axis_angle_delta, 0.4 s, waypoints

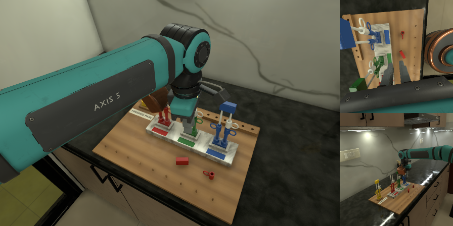R 625 -334 176, -2 -6 -100, -99 12 1, 17. Camera 286 -381 587, 66 19 -72, 22 -97 -6

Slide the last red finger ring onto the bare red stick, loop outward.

position: -5.1 -5.4 -11.0; rotation: -0.25 -0.02 -0.97 8.7
